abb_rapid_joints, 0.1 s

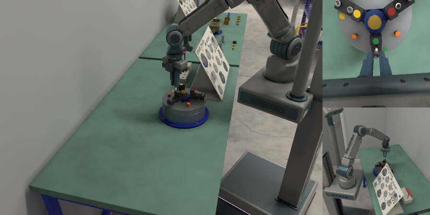R joints -73 36 -25 93 17 55 136, 371 447 1038, 0 0 -100, -100 8 0, 12. Torso joints 596. Base. Camera -357 1366 1679, 56 -62 -55, -76 -65 -4
MoveAbsJ [-72.8,35.9,-25.1,93.2,17.4,54.9,136.5], vmax, fine, tool0;
g_MoveTo 11.7;
Set_torso [595.6];
Set_base [0.0,0.0,0.0];

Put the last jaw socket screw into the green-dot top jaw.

MoveAbsJ [-72.6,38.1,-24.3,94.3,18.6,51.5,136.8], vmax, fine, tool0;
g_MoveTo 0.0;
Set_base [-0.1,0.0,0.0];
